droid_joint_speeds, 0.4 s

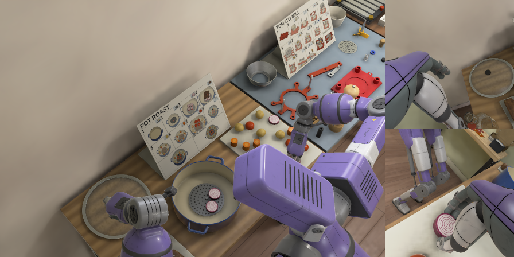R joints 79 99 -80 104 128 -68 -116, 275 -407 767, 0 0 -100, -23 97 0, 44, tips 15 16 124, 24 74 126, 7 74 125, -10 40 66. L joints 126 53 -40 103 74 -115 38, 498 275 1167, 0 0 -100, -100 0 0, 96, tips 15 12 123, 23 -106 124, 6 -106 125, -10 -40 67. Torso joints 339. Base. Camera 86 533 2196, 35 -47 -81, -81 -59 -1

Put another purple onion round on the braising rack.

[0.00, 0.00, 0.00, 0.00, 0.00, 0.00, 0.00, 0.73, 0.000, 0.022, -0.001, 0.001, 0.001, -0.001, 0.000, -0.011, -0.003, 0.000, 0.000, -0.006, 0.00, 0.00, 0.00, 0.00, 0.00, 0.00, 0.00, 0.00, 0.000, 0.000, 0.000, 0.000, 0.000, 0.000, 0.000, 0.000, 0.000, 0.000, 0.000, 0.000, 0.000, 0.000, 0.000, 0.000]
